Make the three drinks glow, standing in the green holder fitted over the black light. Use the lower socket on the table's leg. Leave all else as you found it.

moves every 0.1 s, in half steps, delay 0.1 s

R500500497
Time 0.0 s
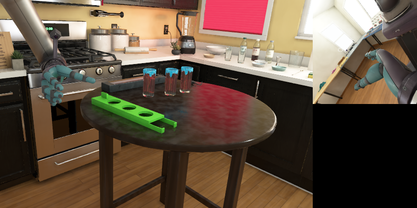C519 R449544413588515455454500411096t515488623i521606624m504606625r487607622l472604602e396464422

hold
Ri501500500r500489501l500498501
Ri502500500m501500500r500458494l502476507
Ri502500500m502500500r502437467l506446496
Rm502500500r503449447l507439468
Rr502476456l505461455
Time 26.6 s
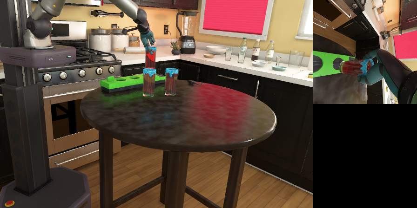C519 R492552628545589507484501599059t516513625i523590628m507582626r490543556l478542551e415455558

R486524504502498501500e513512498
hold
hold
hold
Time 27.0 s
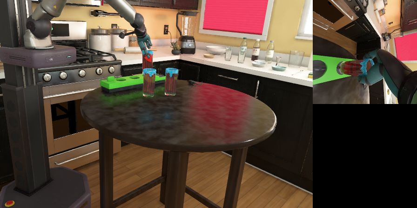C519 R490556629544589508483500598059t516513625i523590628m507582626r490543556l478542551e416456558

hold
hold
hold
R497494497
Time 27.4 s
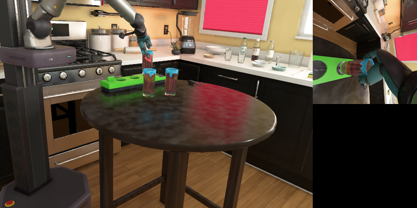C519 R490556629544589508483500598059t516513625i523590628m507582626r490543556l478542551e416456558

R498494496
hold
hold
hold
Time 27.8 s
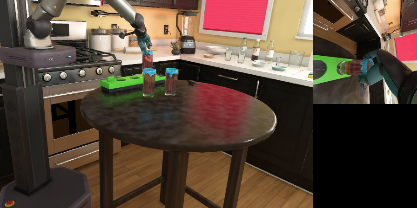C519 R490556629544589508483500598059t516513625i523590628m507582626r490543556l478542551e416456558

R496496499
hold
hold
hold
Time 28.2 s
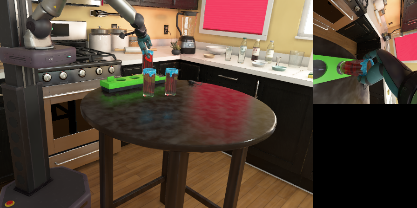C519 R490556629544589508483500598059t516513625i523590628m507582626r490543556l478542551e416456558

hold
hold
hold
hold
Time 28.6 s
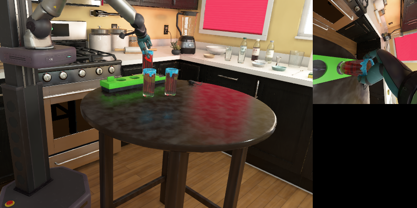C519 R490556629544589508483500598059t516513625i523590628m507582626r490543556l478542551e416456558

hold
hold
hold
hold
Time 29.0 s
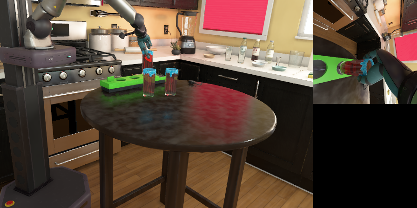C519 R490556629544589508483500598059t516513625i523590628m507582626r490543556l478542551e416456558

hold
hold
hold
R494498495
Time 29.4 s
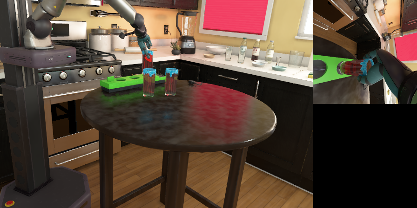C519 R490556629544589508483500598059t516513625i523590628m507582626r490543556l478542551e416456558

R492502493500500497500
R492506491
R494508495
R495510496
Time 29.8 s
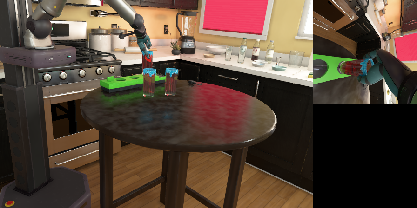C519 R490557628545589508483500598059t516513625i523590628m507582626r490543556l478542551e416457557

R496510499
R496510499
R496510499
R496508499
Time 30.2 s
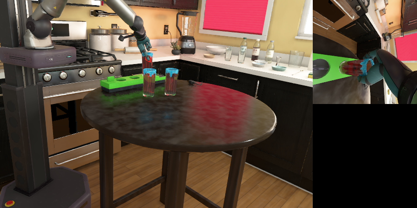C519 R490559628545589508482500598059t516513625i523590628m507582626r490543556l478542551e418458556

R496504499
hold
hold
Rt500517498
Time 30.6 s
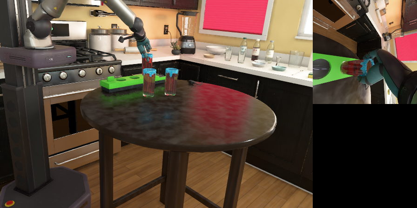C519 R490560628545589508483500598059t515513624i523590628m507582626r490543556l478542551e418459556

hold
hold
hold
hold
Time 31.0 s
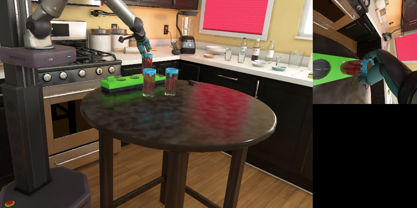C519 R490561628545589508483500598059t515513625i523590628m507582626r490543556l478542551e418459556

hold
hold
hold
hold
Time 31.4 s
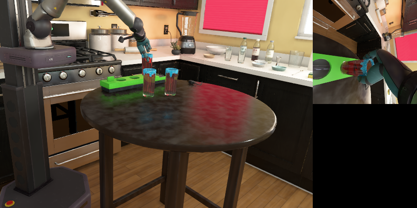C519 R490561628545589508483500598059t515513625i523590628m507582626r490543556l478542551e418459556

R498498499t500512499m499489498
Rt500504500m500497500
Rt500499500i500501500m500501500
R496494499t500497500i500504500m501503500
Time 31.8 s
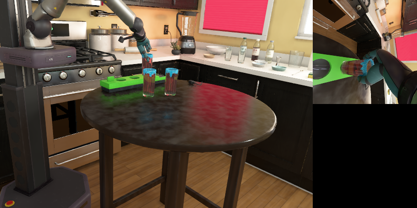C519 R490561628545589508483500598060t515512625i523590628m506583626r490543556l478542551e418459556

R496478499t500494500i500505500m500506500
R497456497t500483499i500508498m500516499r500498504l500498504
R502428491500504500500t500486500i500509498m500513499r500499504l500499503
R511412481500508500500t500492500m500507499r500500505l501498506
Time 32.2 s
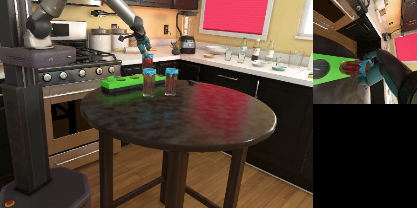C519 R490557628545589508483500598080t515500625i523595627m507594626r490541558l478540553e415456557

R527420460500516500500i500505499r500499505
R545440436500524500500i500500499r500499505l501499504
R565468408502532501500i500496500r500498503
R578490390502540501500i500497500r500500502
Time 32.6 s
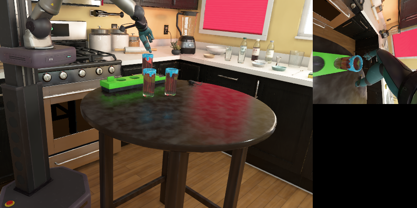C519 R495545621546589504492500600088t515496625i523599626m507597625r490540564l479539558e410451557

R587502379500544503500l500500501e512510495
R589506376499548502500
R589508376499548502500
R587512379500546500500
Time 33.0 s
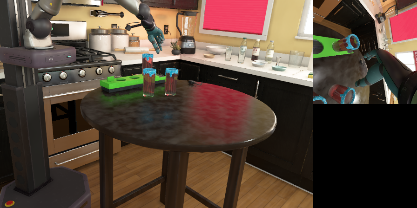C519 R509545601544590493517500599087t515496625i523597626m507597625r490540566l479539560e412453556

R574528394500540500500
R558546415498530499500
R536558447498520499500
R518558470
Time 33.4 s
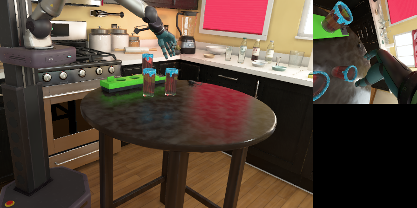C519 R522550584540590484538500593087t515496625i523597626m507597625r490540566l479539560e418459554

R505540488
hold
hold
hold
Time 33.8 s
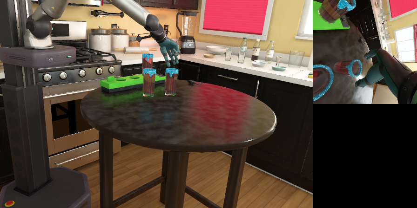C519 R523557581540590482541500591087t515496625i523597626m507597625r490540566l479539560e420462553

hold
R496514499t500504500i500497500m500495500
R494532500
R494554500m500495500
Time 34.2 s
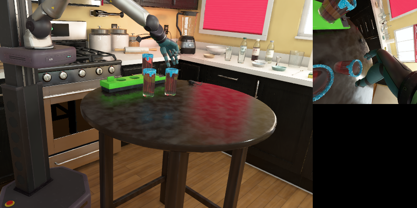C519 R523558581540590482541500591082t516498625i523595626m507595625r490540566l479539560e421463552

R494564500t499503499i500498499m500495500
R494564500t499503499i500498499m500495500
R496552499t500504500i500497500m500495500
R496532499t500506500i500495500m500495500
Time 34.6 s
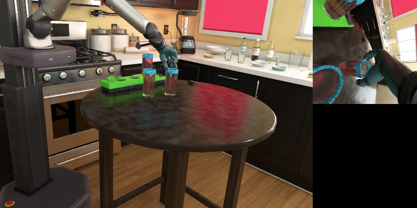C519 R523568581540590482541500591073t515503624i523592625m507589625r490540566l479539560e424468549

R497514500t500506500i500494500m500495500
Rt500505500m500495500
Rt500505500i500495500m500495500
Rt500505500i500495500m500495500
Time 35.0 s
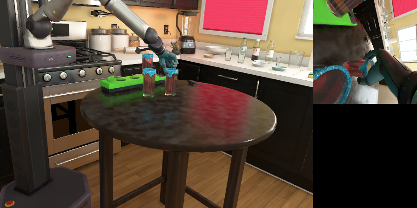C519 R523571582540590482541500591061t515509624i523586625m507583625r490540566l479539560e425470548

Rt500500501i500495500m500501500
Ri501495500
Ri501495500
Rt500504500i500499500m500497500
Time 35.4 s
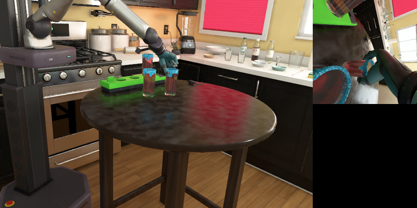C519 R523571582540590482540500591059t515509625i524581625m507583625r490540566l479539560e425470548

Rt501512499i499496500m499493499r500500498l500500498
Rt501519497i499492499m499490498r500500497l501500497
Rt501520497i499490499m500490498
Rt501520497i499488499m500488498r500500497l501501497
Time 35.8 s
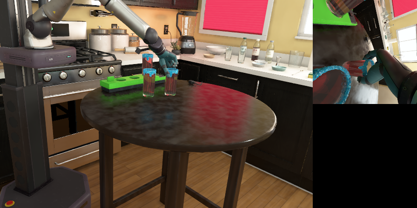C519 R523571582540590482540500591055t515512624i524581625m506582625r490540563l479539557e425470548

Rt501520497i499488499r500500497
Rl500500498
Rt501521497r500500497l500500498
R497490497500502500500
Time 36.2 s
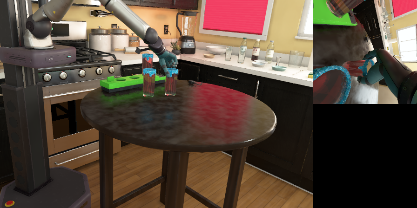C519 R523571582540590482540500591054t515511624i524580625m506581625r491540560l479540555e425470548

R497474497r499501497l500501498
R496450499e485468524
R496420502
R486402507500498500500t500522497r500501499l500501499
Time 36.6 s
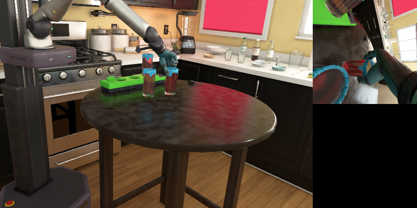C519 R523568581540590482541500591054t516511625i524580626m506581626r490541558l479541552e423466550

R474400512500494500500
R455414524500488500500
R434434536500482500500r500501499l500501499
R415458545500476500500
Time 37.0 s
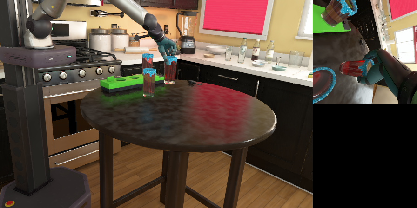C519 R519553584541590483537500593054t516511625i524580626m506581626r490542557l478541552e415457553

R402476555500472500500
R393488558500468500500
R391494561500468500500e455474490
R389496560500468500500e458476493
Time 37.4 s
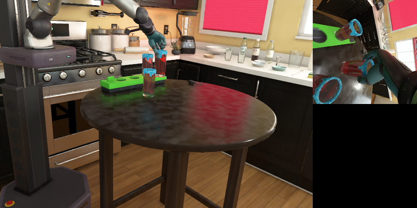C519 R503549593543590490522500598054t516511625i524580626m506581626r490542556l478542551e407451550

R388496562500468500500e460476494
R391496561500468500500e463480494
R393498558500468500500e467482495
R404504552502472501500e477490496
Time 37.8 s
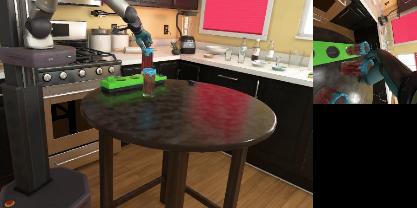C519 R486549604545589498504500600054t516511625i524580626m506581626r490542556l478542551e400447549

R421514542502478501500e490498494
R444524528502484501500
R467532516
R483528507
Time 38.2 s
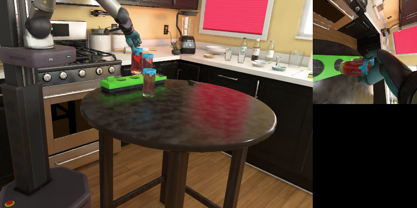C519 R474552611544590504492500600054t516511625i524580626m506581626r490542556l478542551e399448547

R490516502500498500500
hold
R494498500
hold
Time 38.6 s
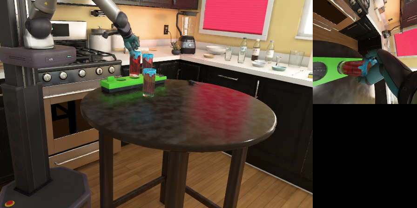C519 R473556612544590504490500600054t516511625i524580626m506581626r490542556l478542551e401449546

hold
hold
hold
hold
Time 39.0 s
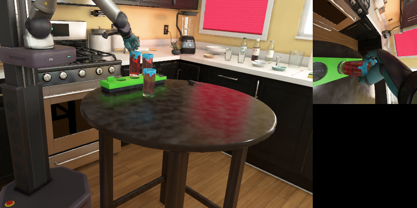C519 R473556612544590504490500600054t516511625i524580626m506581626r490542556l478542551e401449546

hold
hold
hold
hold
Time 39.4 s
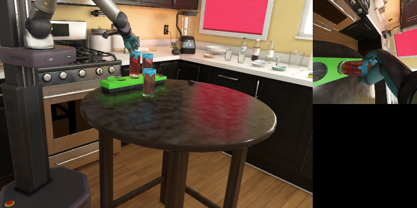C519 R473556612544590504490500600054t516511625i524580626m506581626r490542556l478542551e401449546

hold
hold
hold
hold
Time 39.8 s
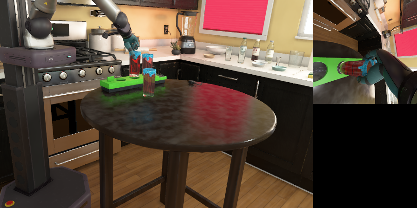C519 R473556612544590504490500600054t516511625i524580626m506581626r490542556l478542551e401449546

hold
hold
R497500497
R498504499
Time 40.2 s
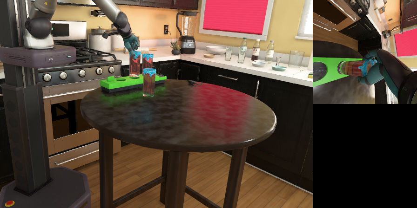C519 R473556612544590504490500600054t516511625i524580626m506581626r490542556l478542551e401449546

R497508500
R497510500
R496512499
R496512499
